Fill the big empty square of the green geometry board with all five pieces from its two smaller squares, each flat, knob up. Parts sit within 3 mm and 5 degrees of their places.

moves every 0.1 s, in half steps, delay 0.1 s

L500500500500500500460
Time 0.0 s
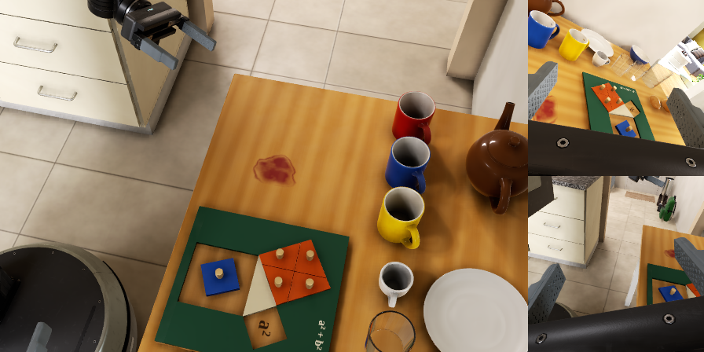C557 R414697316510518598593464498110e345706230 L468705446579516440450459423110e381682541

L501506490502502502460
L504516476508504503460
L508534449515508507500
L511550425523510510500
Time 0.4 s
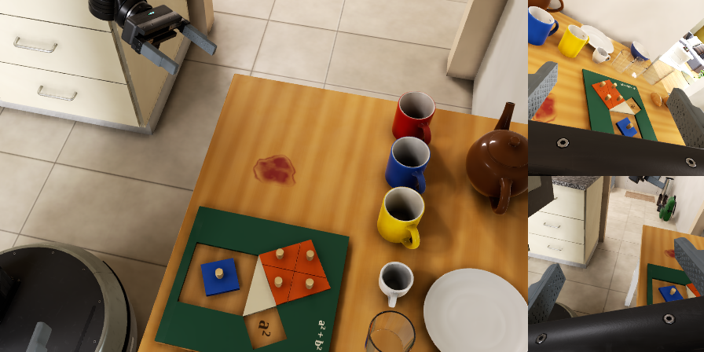C557 R414697316510519598593464498110e345706230 L469709440576522439449462423098e386682540

L511562405527512514460
L511566399531514514460e642496442
L513568397531516514462e645490427
L513568399533516514500e646476409
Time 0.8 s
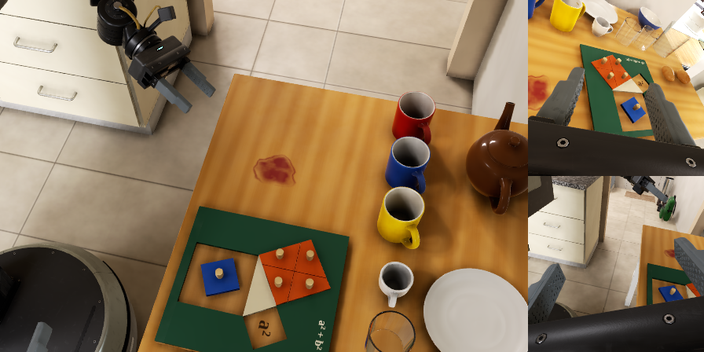C557 R414697316510519598593464498110e345706230 L471720424569537438445471421047e411682530

L511568397531516516500
L511568399531514516500
L511568399531514516500
L511568399533514516500
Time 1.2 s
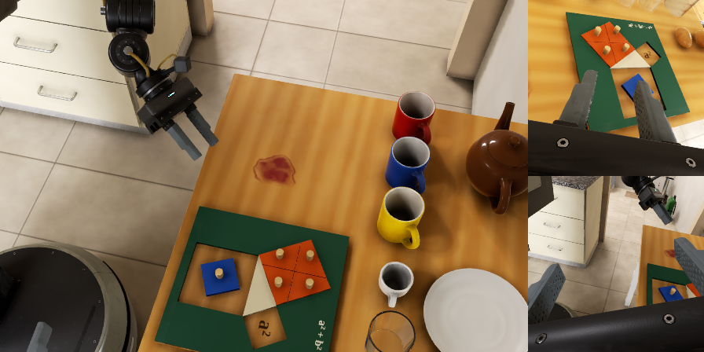C557 R414697316510519598593464498110e345706230 L473732405558556441440481422038e436678509

L511566401533514516500
L511568403533516516500e583468344
L511570405531516514500e565478347
L510572409531514514500
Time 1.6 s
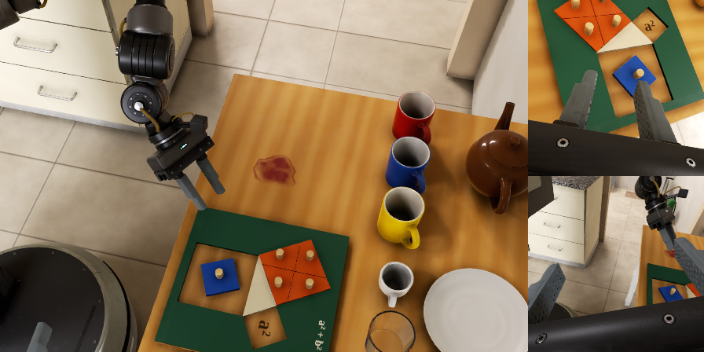C557 R414697316510518598593464498110e345706230 L476745387547572449433491426038e452672481

L508574411531514514500
L508576415531514514500
L507568429525512512500
L504554448519510511500
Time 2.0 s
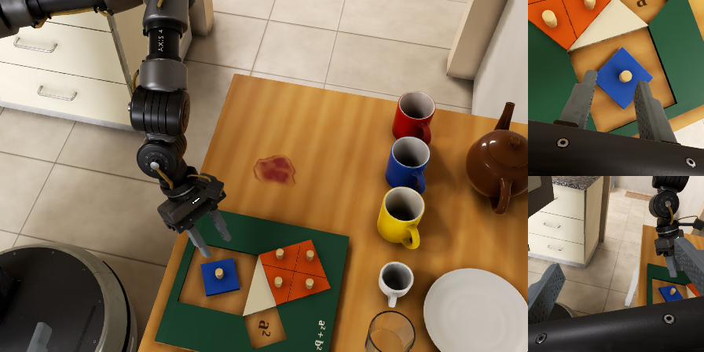C557 R414697316510518598593464498110e345706230 L478761369535586462427499432038e458674454

L502532470510506505500
hold
L500502498502500500500
hold
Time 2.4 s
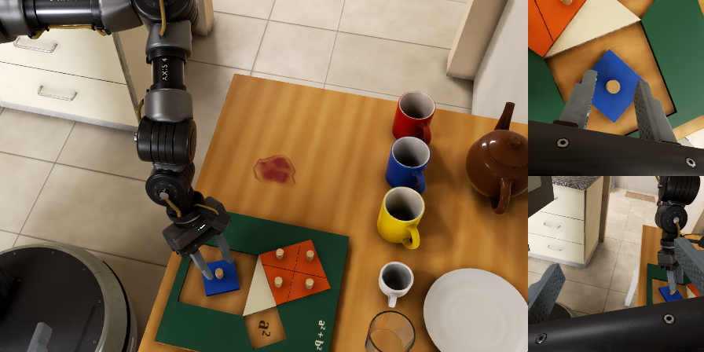C557 R414697316510518598593464498110e345706230 L478764367532588464426500433038e459676448

hold
L500510500
L502520500
L500534500
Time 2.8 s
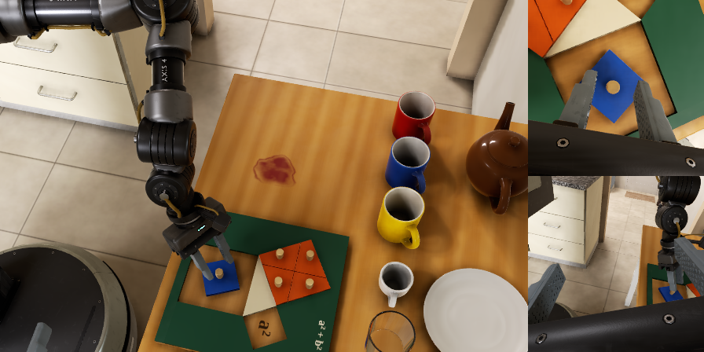C557 R414697316510518598593464498110e345706230 L478765367532588464426500433038e459677447

L500536498
L500532500
L502522500
hold
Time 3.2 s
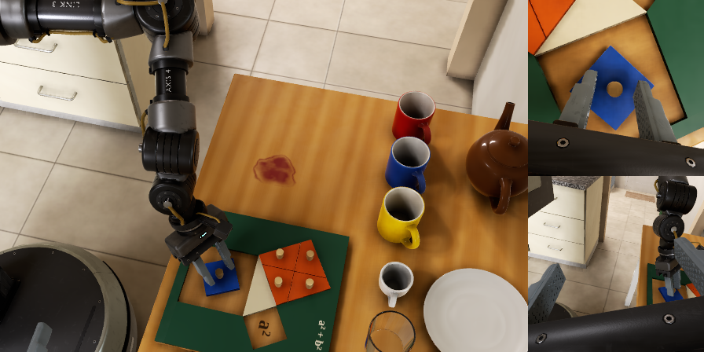C557 R414697316510518598593464498110e345706230 L478771366532588464426500433038e459681446

hold
hold
L500500500500500500462
hold
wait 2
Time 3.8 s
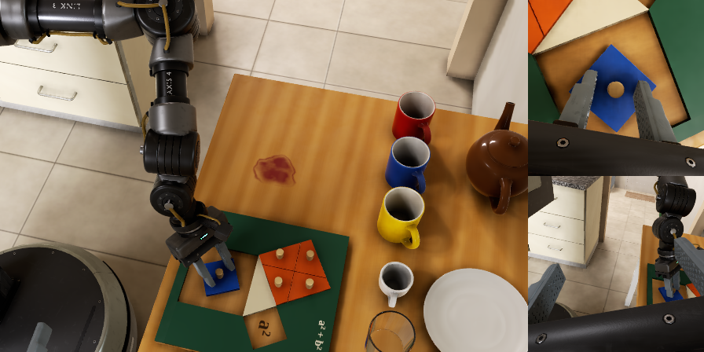C557 R414697316510518598593464498110e345706230 L478772366532588464426500433024e459682446

hold
hold
hold
L500496500
L498494500500498500500
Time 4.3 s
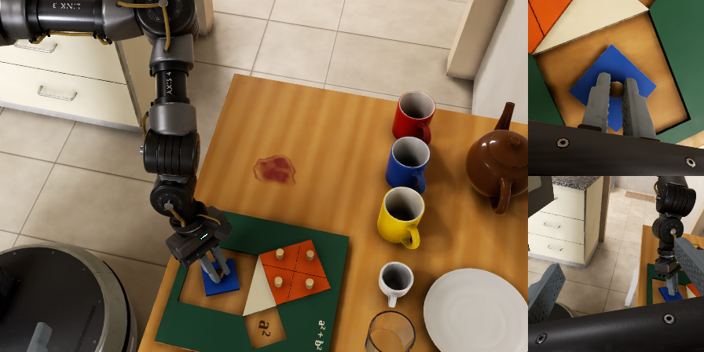C557 R414697316510518598593464498110e345706230 L478771366532588464426500433013e459682446

L498494498500490500500
L496498496500484500500
L498502496500486500500e499496480
L498506498500492500500
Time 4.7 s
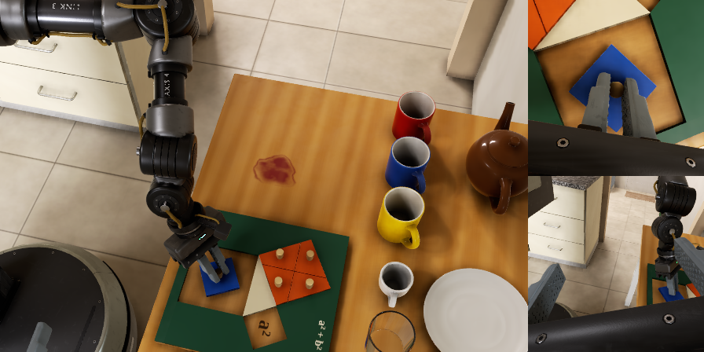C557 R414697316510518598593464498110e345706230 L477771366535588467431500428013e459681444

hold
hold
hold
hold
L500500500500500500514
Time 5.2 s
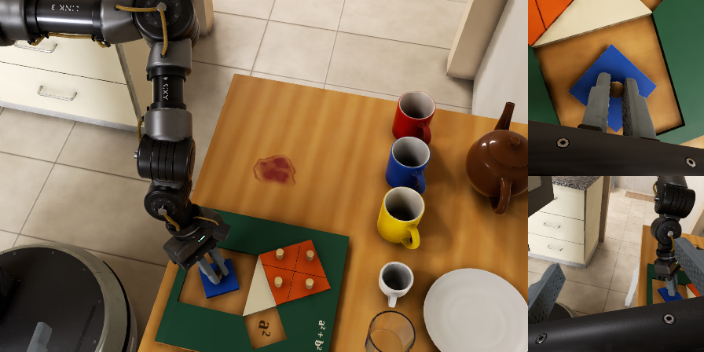C557 R414697316510518598593464498110e345705231 L478772366535588467432500427013e459681443

L500500500500500500511
hold
hold
L500496500500500500513
L500480500
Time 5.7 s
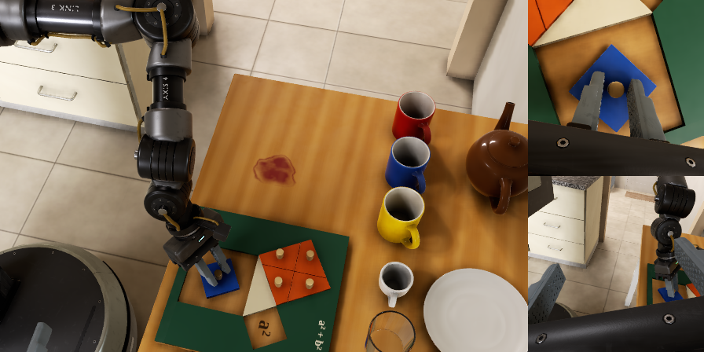C557 R414697316510518598593464498110e345705231 L478772366535588467432500427024e459681443

L502460502
L515450507
L531454514498498498500
L564470524
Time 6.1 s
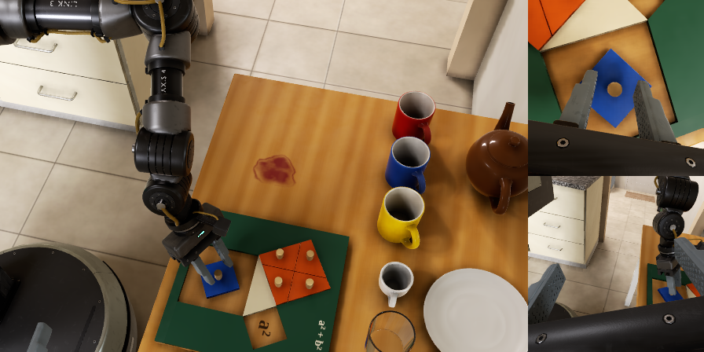C557 R414697316510518598593464498110e345705231 L479765367535588467432500427038e459676446

L590486532498498498500
L611498540498498498500
L611504540
L593510535498500496500
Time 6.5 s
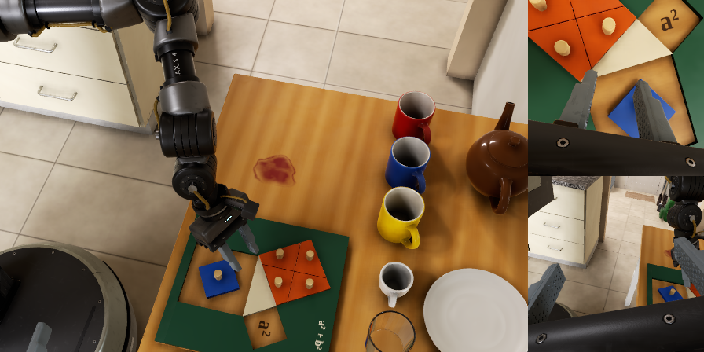C557 R414697316510518598593464498110e345705231 L496762372537587467433500426038e459677452

L568512525
L535510514e498504504
L514502505
hold
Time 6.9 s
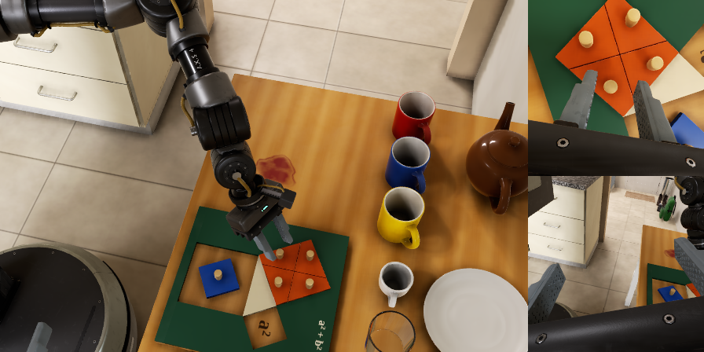C557 R414697316510518598593464498110e345705231 L507764377538586466433500426038e459678452

hold
L500500500
L500510500
L500526500500498500500
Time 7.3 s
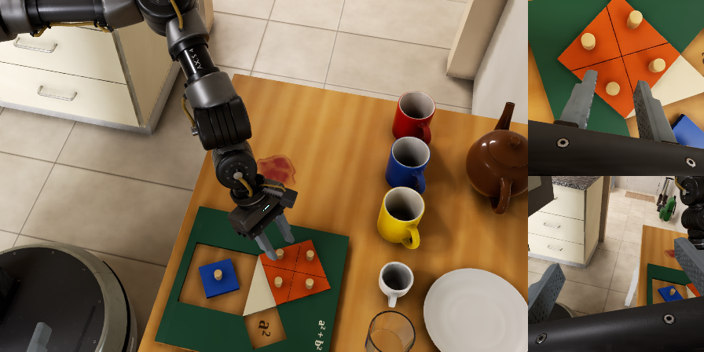C557 R414697316510518598593464498110e345705231 L507764377538586466433500426038e459678452

L498538500
L500538500
L500528500
L500514500
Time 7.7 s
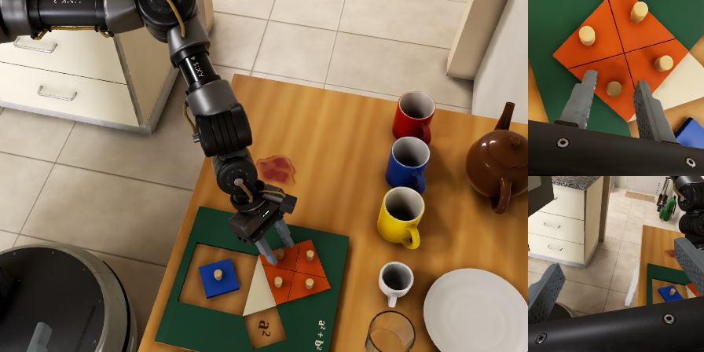C557 R414697316510518598593464498110e345705231 L507770377538586466434500425038e459683451

hold
hold
L500500500500500500462
hold
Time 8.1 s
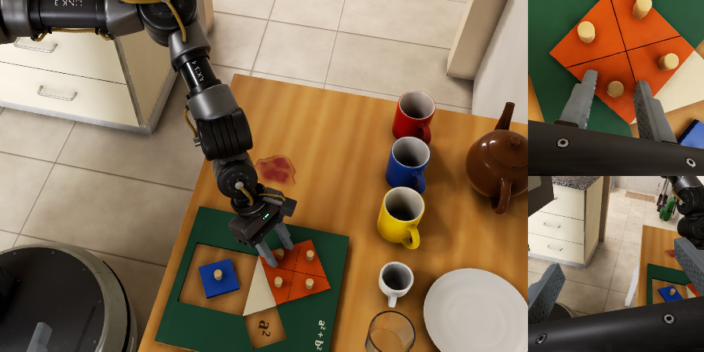C557 R414697316510518598593464498110e345705231 L507771377538586466433500425038e459683451

hold
hold
hold
hold
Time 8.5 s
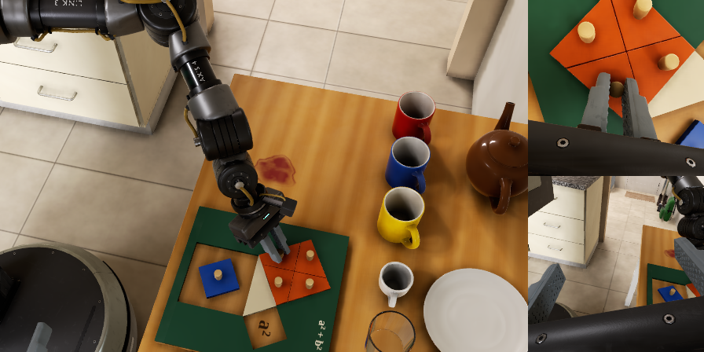C557 R414697316510518598593464498110e345705231 L507772377538586466433500425013e459683451

L500492500
L500480500
L498462498
L494444496
L485438487
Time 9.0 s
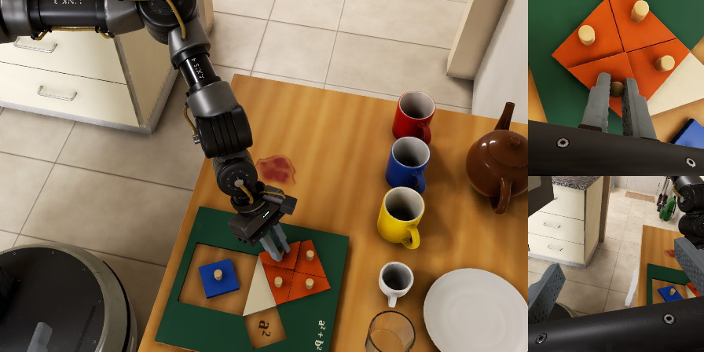C557 R414697316510518598593464498110e345705231 L507767376538586466433500425013e459680452

L468446472
L449468454
L431486437
L420496425e498492442
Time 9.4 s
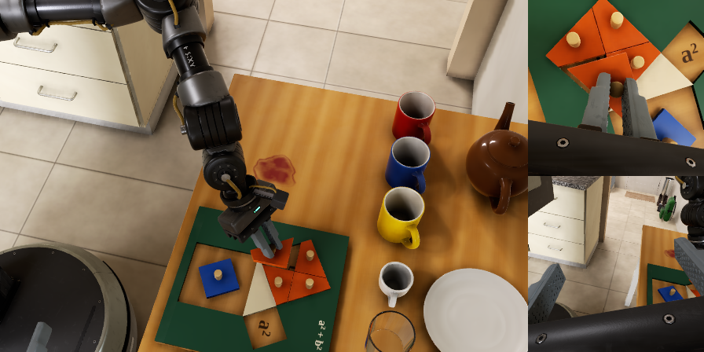C557 R414697316510518598593464498110e345705231 L500759370538586466434500425013e459675448

L416500422e495490432
L427510433
L442528448
L464542469
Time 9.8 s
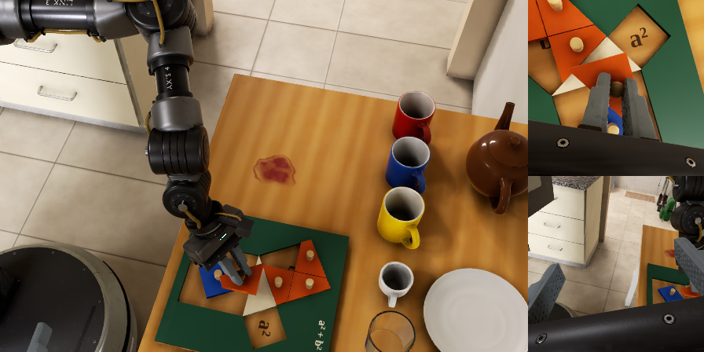C557 R414697316510518598593464498110e345706231 L486759357539586466434500425013e458675436

L481548485
L494538494
L498524500
hold
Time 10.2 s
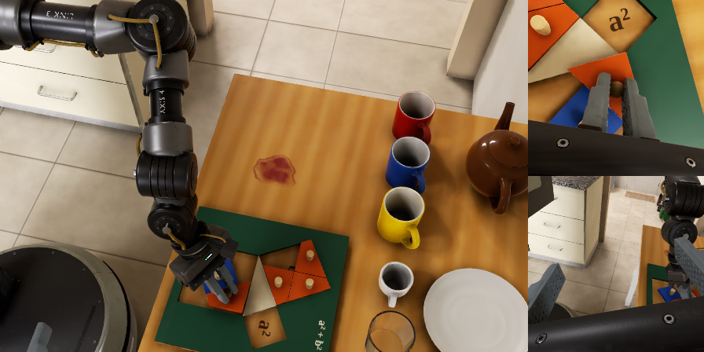C557 R414697316510518598593464498110e345706230 L483767354538586466434500425013e458680433

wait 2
L500500500
L502504500
L502508500500502500500
L500512500
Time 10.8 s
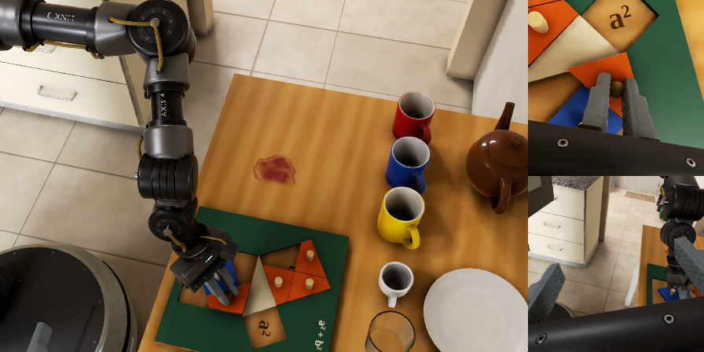C557 R414697316510518598593464498110e345706230 L483768354538586466434500425013e458681433

L500510502
L498506504
L498504506
L498506504
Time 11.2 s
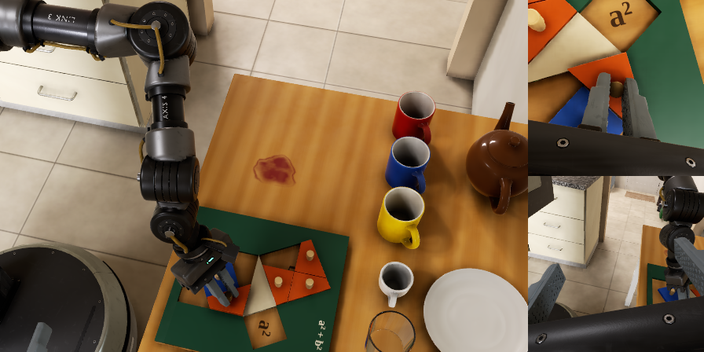C557 R414697316510518598593464498110e345706230 L483770354538586466433500426013e458682434

L500508500
L502508498
L500508498
hold
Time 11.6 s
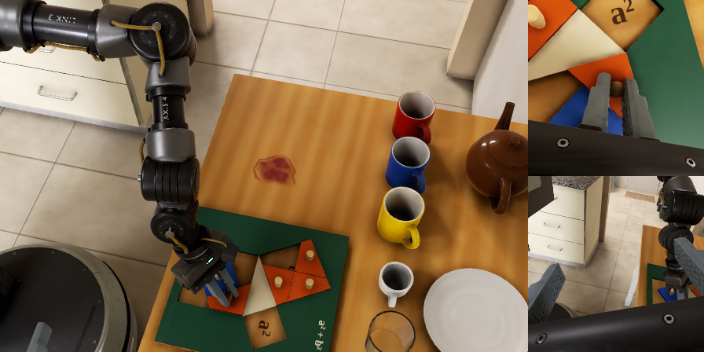C557 R414697316510518598593464498110e345706230 L483771354538586466433500426013e458683433

hold
hold
L500500500500500500514
L500500500500500500510
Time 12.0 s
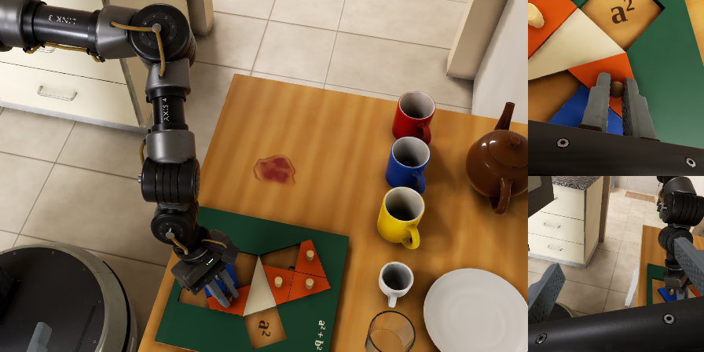C557 R414697316510518598593464498110e345706230 L483772354538586466433500426020e458683434

hold
hold
L500490500500500500511
L500476500
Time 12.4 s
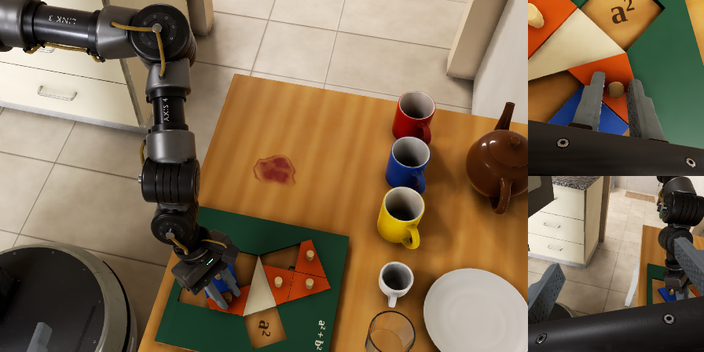C557 R414697316510518598593464498110e345706230 L483771354538586466433500426029e458683434

L506458502
L514450505
L533456512500498500500
L558474520500498500500
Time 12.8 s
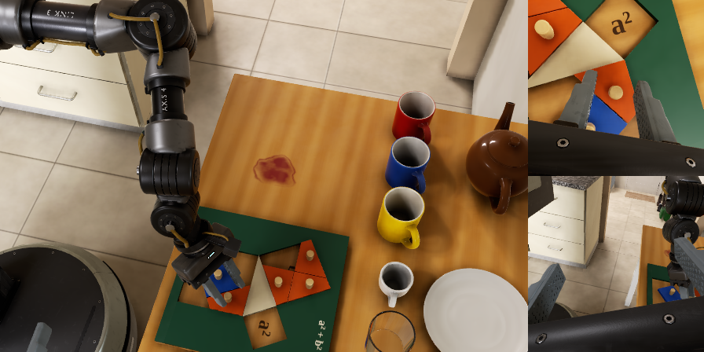C557 R414697316510518598593464498110e345706230 L485763355538586466433500426038e458678435

L580490526
L594502531498498498500
L586508530
L570510525498498498500
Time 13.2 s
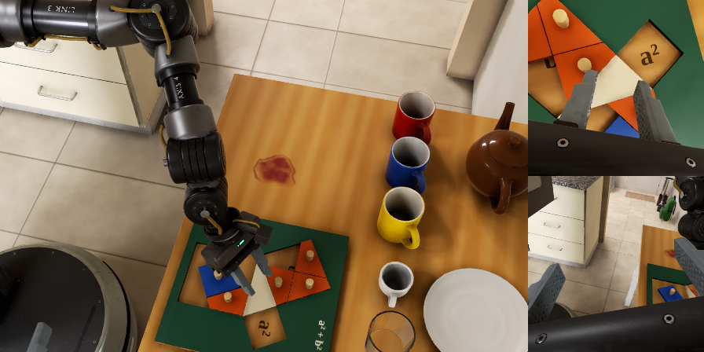C557 R414697316510518598593464498110e345706230 L501763360539585466434500425038e458679439

L541508513e500504500
L518506505
hold
L500500500
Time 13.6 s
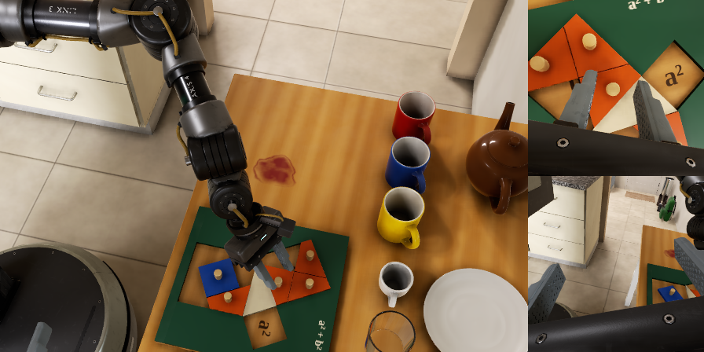C557 R414697316510518598593464498110e345705231 L506764362539585465434500425038e458679439

hold
L500502502
L500518500
L498534500
L498540500
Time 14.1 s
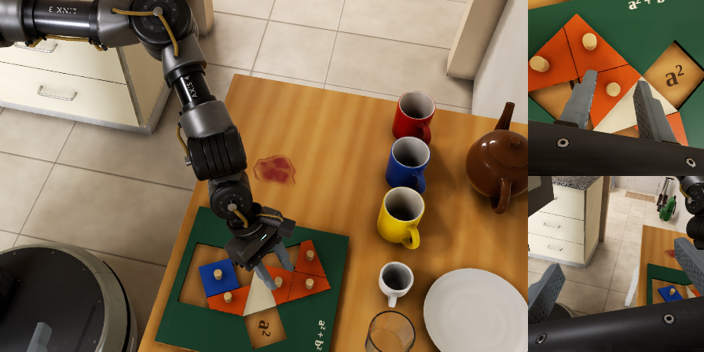C557 R414697316510518598593464498110e345705231 L506766362540585465434500425038e458682438

L500534500
L500520500
hold
hold
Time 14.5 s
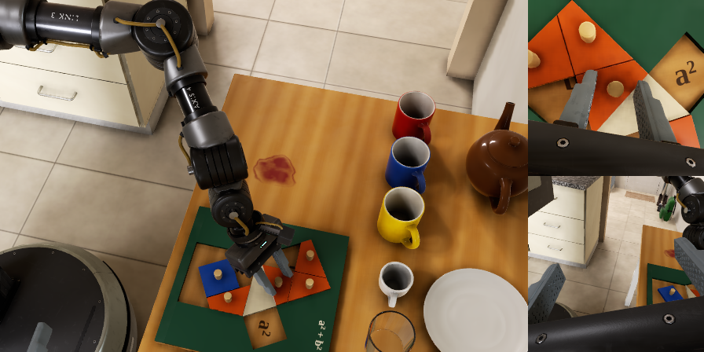C557 R414697316510518598593464498110e345705231 L506772362539585465434500425038e458685438

L500498502500498500462
hold
L500500500
hold
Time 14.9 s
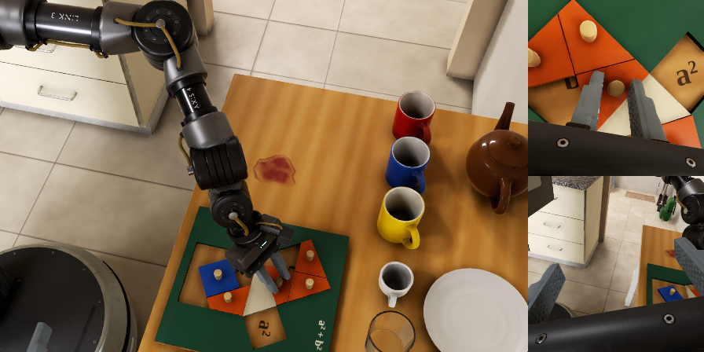C557 R414697316510518598593464498110e345705231 L506771362540585466435500424014e458685438

hold
L500500500
L500498500
L500488500
L500478500
L494466504
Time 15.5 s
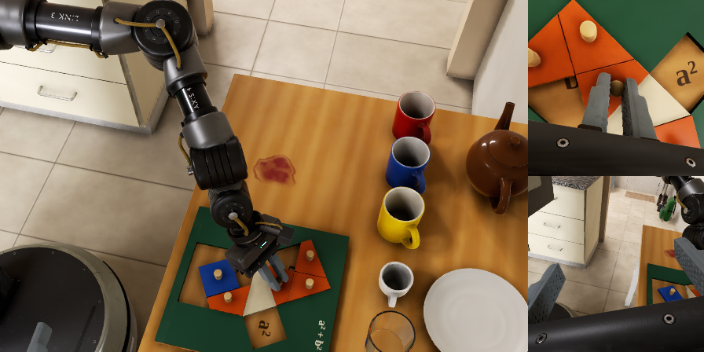C557 R414697316510518598593464498110e345705231 L506770362540585466435500424013e458683438

L483466509
L460474523
L438488534
L427498541
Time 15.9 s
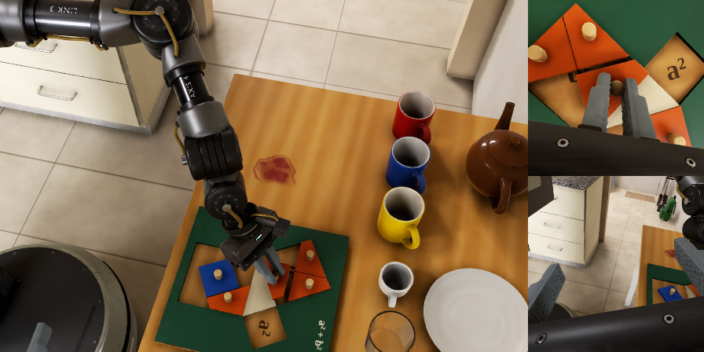C557 R414697316510518598593464498110e345705231 L502765365540585466435500424013e459679444

L431504539
L450512528e500498528
L469520516
hold
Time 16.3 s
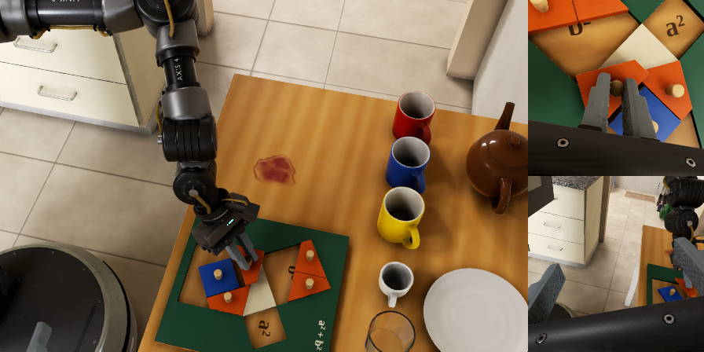C557 R414697316510518598593464498110e345705231 L490766371540585466435500424013e459679450

L496510502
hold
hold
hold
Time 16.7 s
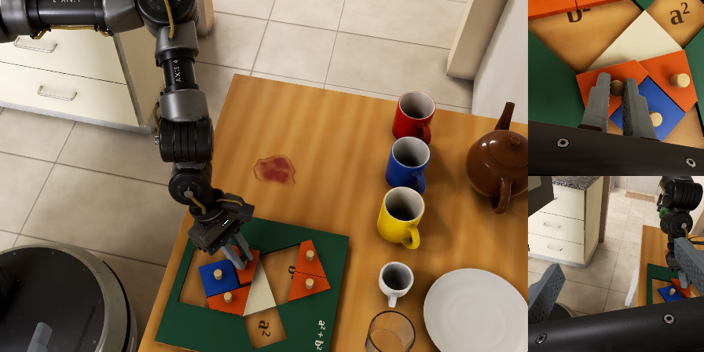C557 R414697316510518598593464498110e345705231 L489768371540585466435500424013e459680451

hold
L498504498
L498508500
L498512500
L498510500
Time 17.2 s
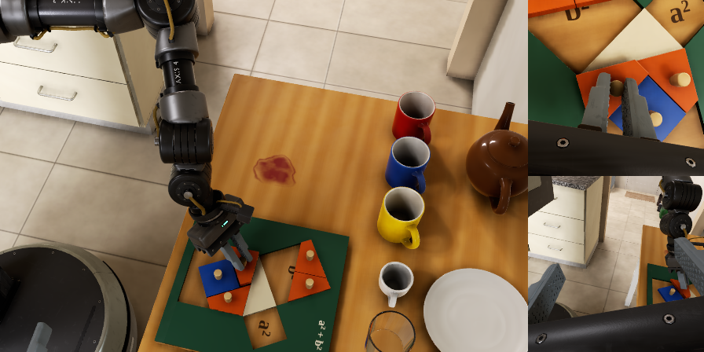C557 R414697316510518598593464498110e345705231 L489769371540585466435500424013e459681450

L496506496
L496504496
L498506498
L502508500
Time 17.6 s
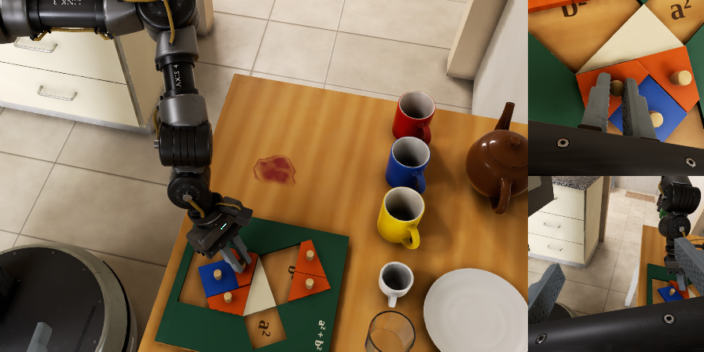C557 R414697316510518598593464498110e345705231 L488770371540585466435500424013e459682450

L502508502
L502506502
hold
hold
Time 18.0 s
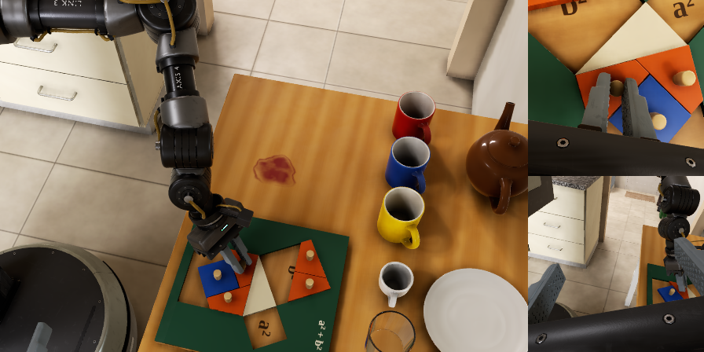C557 R414697316510518598593464498110e345705231 L489771371540585466435500424013e459683450

L500502500500500500514
L500502500500500500510
hold
hold
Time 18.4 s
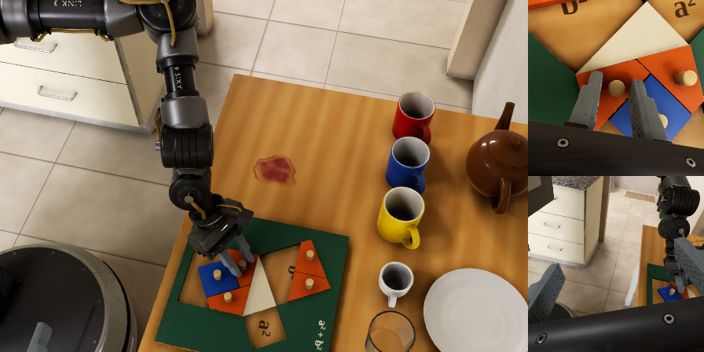C557 R414697316510518598593464498110e345705231 L489772371540585466435500424023e459683450

L500490500500500500512
L500476500
L504460500
L512450497
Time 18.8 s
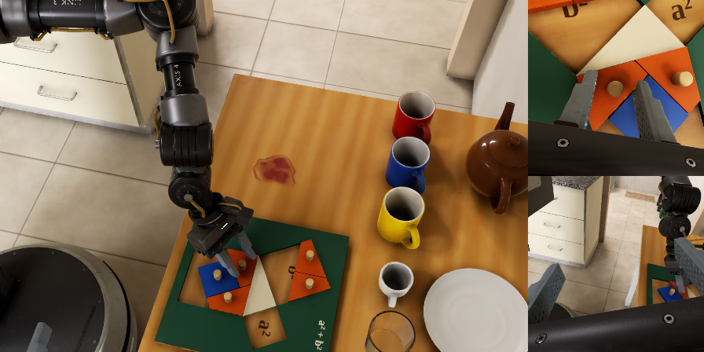C557 R414697316510518598593464498110e345705231 L489768371540585466435500424037e459680450

L529456492
L553472484
L575488477500500498500
L592496471
